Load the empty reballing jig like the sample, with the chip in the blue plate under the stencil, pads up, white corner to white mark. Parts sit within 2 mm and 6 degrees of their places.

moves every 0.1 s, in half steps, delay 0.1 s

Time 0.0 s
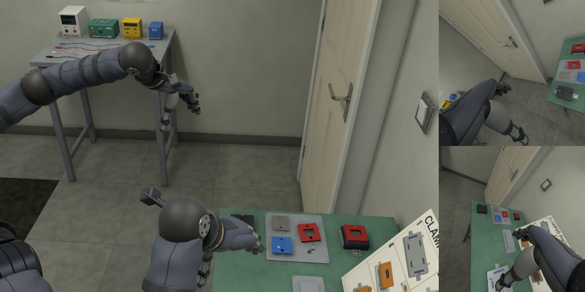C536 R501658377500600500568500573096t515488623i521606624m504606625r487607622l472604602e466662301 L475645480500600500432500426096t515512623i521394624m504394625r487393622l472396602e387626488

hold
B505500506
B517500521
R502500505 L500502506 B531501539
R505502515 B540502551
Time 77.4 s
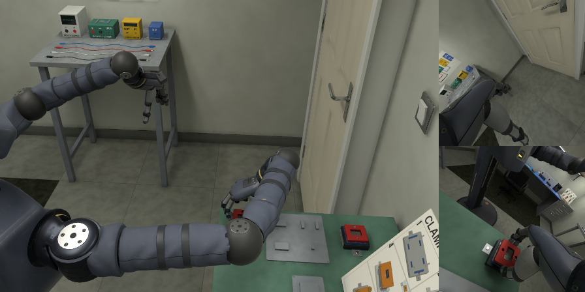C536 R517717465499600500400499508052t515513625i523579625m506580625r490542556l478542551e510667396 L451669531500600500460500409096t515512623i521394624m504394625r487393622l472396602e366651510

R497506500
R500508500
R500510500
R500508500
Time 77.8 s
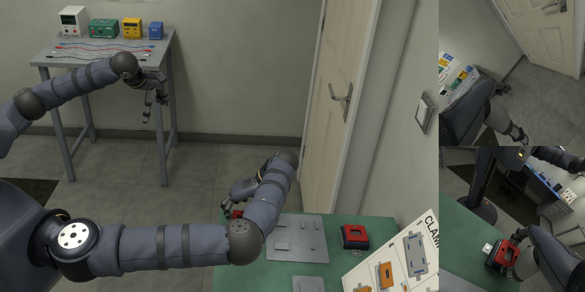C536 R516719465499600500400499508052t515513625i523579625m506580625r490542556l478542551e510667396 L451669531500600500460500409096t515512623i521394624m504394625r487393622l472396602e366651510

R498508499
hold
R500502500
R499500502
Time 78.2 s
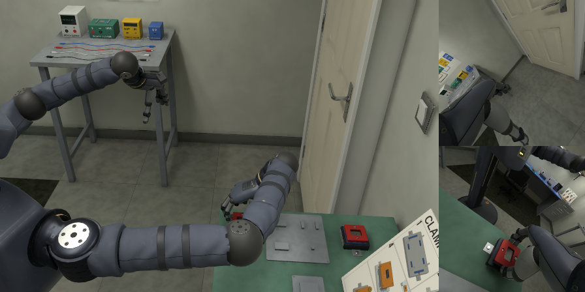C536 R516720465499600500400499508052t515513625i523579625m506580625r490542556l478542551e510668396 L451669531500600500460500409096t515512623i521394624m504394625r487393622l472396602e366651510

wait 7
Rt501506500i500497500m500497500
Rt499500500i500499500m500499500
Rt500499500i500502500m500502500
Rt500498500i500503500m500503500
Rt500497500i500504500m500504500
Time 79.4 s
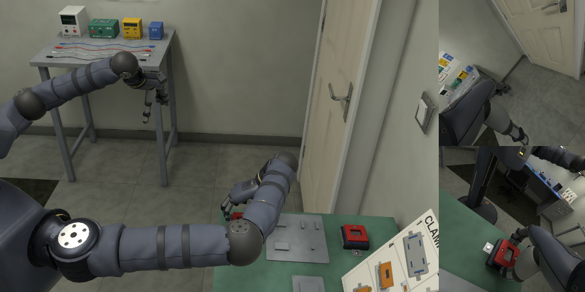C536 R516720465499600500400499508056t515511625i524581625m507581626r490542556l478542551e510668396 L451669531500600500460500409096t515512623i521394624m504394625r487393622l472396602e366651510

Rt500498500
Rr500499501l500499501
Rr500497503
Rr500499506l500499504
Rt500501500r500499505
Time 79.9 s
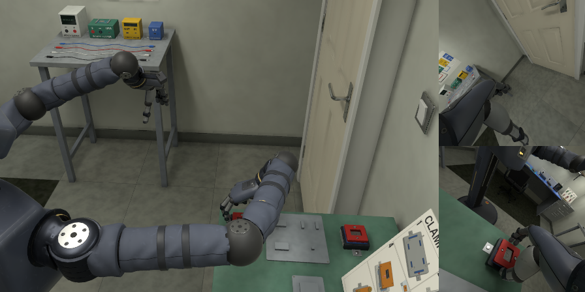C536 R516720465499600500400499508060t515509625i524584625m507584626r490541557l478541551e510668396 L451669531500600500460500409096t515512623i521394624m504394625r487393622l472396602e366651510

Rl501499506
Rr500500502l501500503
Rr500500502l500500503
R500496500r500500502l500500502
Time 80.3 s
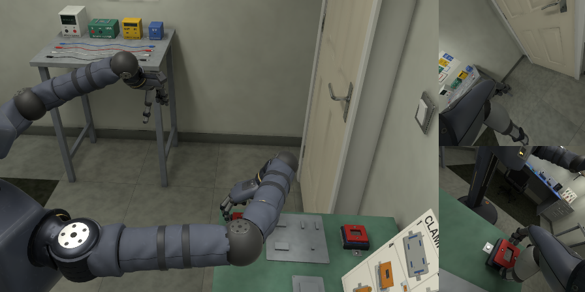C536 R516720465499600500400499508060t515509625i524584625m507584626r490540562l478540557e510668396 L451669531500600500460500409096t515512623i521394624m504394625r487393622l472396602e366651510

R500492500r500500502
R499482502r500500502
R497472500
R498460499l501499501
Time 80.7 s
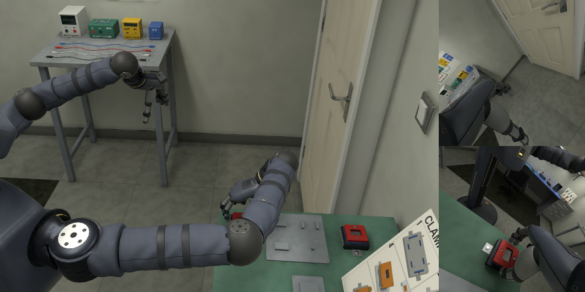C536 R516718465499600500400499509060t515509625i524584625m507584626r490540565l478540559e510667396 L451669531500600500460500409096t515512623i521394624m504394625r487393622l472396602e366651510

R497450498
R489440494e497480490
R475432490e498478486
R466430486e497482478
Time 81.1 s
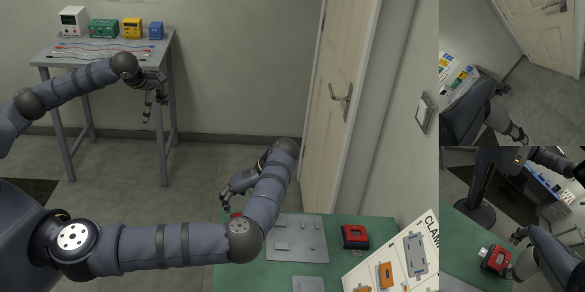C536 R515708464499600500400499509060t515509625i524584625m507584626r490540566l479539560e510665395 L451669531500600500460500409096t515512623i521394624m504394625r487393622l472396602e366651510

R464436484
R470450486500500500500
R481466492
R488482496
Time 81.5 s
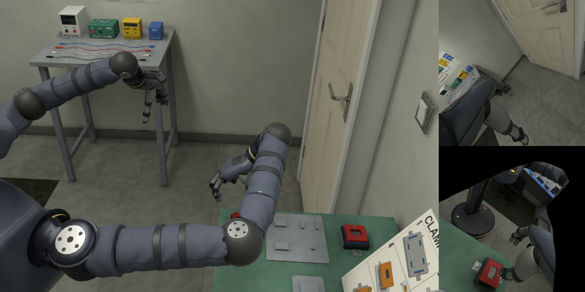C536 R508695461500600500400500508060t515509625i524584625m507584626r490540566l479539560e510662391 L451669531500600500460500409096t515512623i521394624m504394625r487393622l472396602e366651510

hold
hold
hold
R500500500
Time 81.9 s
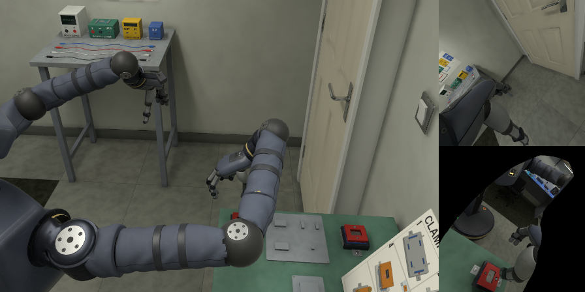C536 R507693461500600500400500509060t515509625i524584625m507584626r490540566l479539560e510661390 L451669531500600500460500409096t515512623i521394624m504394625r487393622l472396602e366651510

hold
hold
hold
hold
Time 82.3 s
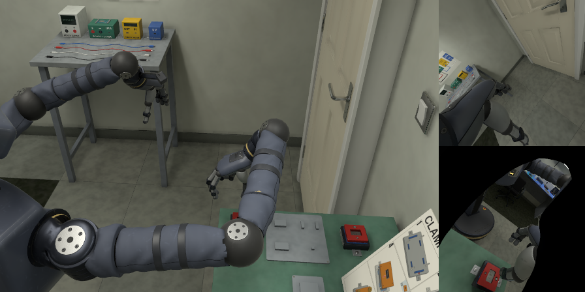C536 R507693461500600500400500509060t515509625i524584625m507584626r490540566l479539560e510661390 L451669531500600500460500409096t515512623i521394624m504394625r487393622l472396602e366651510

hold
hold
hold
hold
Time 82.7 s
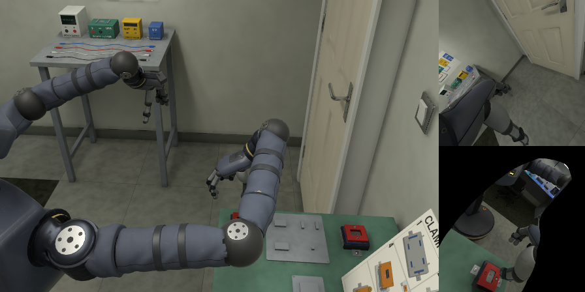C536 R507693461500600500400500509060t515509625i524584625m507584626r490540566l479539560e510661390 L451669531500600500460500409096t515512623i521394624m504394625r487393622l472396602e366651510

done
